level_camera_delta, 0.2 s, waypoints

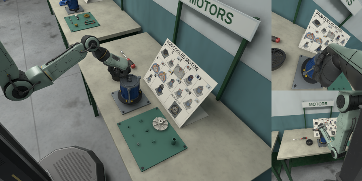R -86 691 765, 0 100 0, 100 0 7, 0, tips 22 44 129, 25 67 131, 8 54 77, -13 52 68. Base. Camera 835, 0 72 69, 100 0 0

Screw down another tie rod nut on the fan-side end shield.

R500501502500501500501t500499500i500501500m500500501r500500500 B499500500
